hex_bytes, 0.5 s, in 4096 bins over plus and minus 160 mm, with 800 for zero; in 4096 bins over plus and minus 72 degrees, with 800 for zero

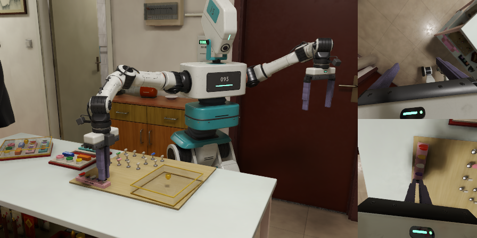R -266 486 1075, 0 100 0, 49 0 87, 11. L 605 295 1388, 0 100 0, -90 0 -44, 128. Base. Camera 538, 0 25 97, 100 0 0

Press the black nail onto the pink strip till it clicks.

7FE7FF82F800800800FFD800800800800800800000800800800
